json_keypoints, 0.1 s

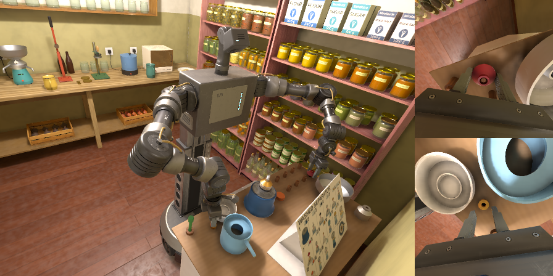R 425 -267 914, 4 9 -99, 90 -43 0, 35. L 474 437 892, 0 0 -100, 85 -53 0, 51. Base. Camera 817 -680 1685, -64 54 -55, 59 80 11
{"right": {"points": [420.0, -278.2, 1033.8, 400.4, -255.3, 914.4, 450.2, -278.8, 914.4]}, "left": {"points": [473.9, 436.8, 1012.0, 503.7, 417.9, 891.9, 443.4, 456.0, 892.1]}, "base": [0.0, 0.0, 0.000]}

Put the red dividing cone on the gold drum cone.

{"right": {"points": [420.1, -278.4, 1033.7, 400.4, -255.4, 914.3, 450.3, -279.0, 914.3]}, "left": {"points": [473.5, 436.8, 1019.8, 502.9, 418.2, 899.7, 443.6, 455.6, 899.9]}}
